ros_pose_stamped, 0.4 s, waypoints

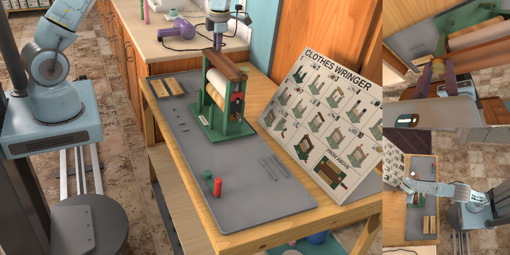R 609 -37 250, 2 1 -100, -13 -99 -1, 27. Base. Camera 176 -967 644, 28 76 -58, 94 -34 1
pose: {position: {x: 0.6089, y: -0.0366, z: 0.2500}, orientation: {x: -0.998, y: 0.066, z: -0.007, w: 0.003}}
gripper: {position: 0.0274}
base: {forward: 0.0000, left: 0.0000, turn_left: 0.000}

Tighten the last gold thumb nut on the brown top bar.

pose: {position: {x: 0.6031, y: -0.0352, z: 0.2499}, orientation: {x: -0.964, y: 0.265, z: -0.007, w: 0.003}}
gripper: {position: 0.0178}
base: {forward: 0.0000, left: 0.0006, turn_left: 0.000}
